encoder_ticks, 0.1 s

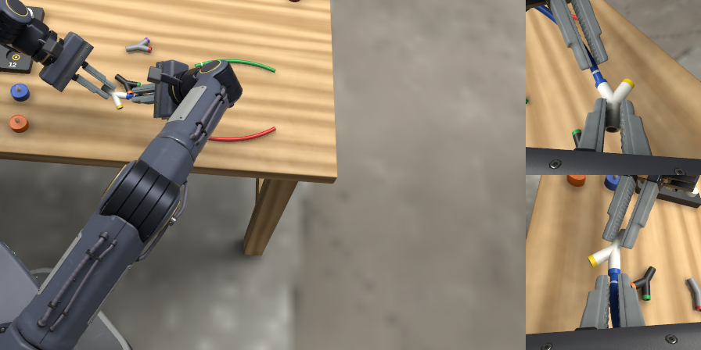R joints -18 71 -2 45 32 80 45, 557 131 952, -35 67 -65, 64 68 36, 8. L joints 33 32 18 106 43 35 33, 517 190 942, 40 -69 -61, -90 -18 -39, 13. Torso joints 512. Camera 228 -396 1918, 38 21 -90, 71 -69 14
1839,2858,2024,2560,2416,2954,2560,8,2425,2412,2256,3253,2536,2451,2425,13,512

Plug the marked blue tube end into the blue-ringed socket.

1855,2892,2038,2507,2426,3002,2561,0,2466,2432,2286,3252,2564,2462,2362,0,512
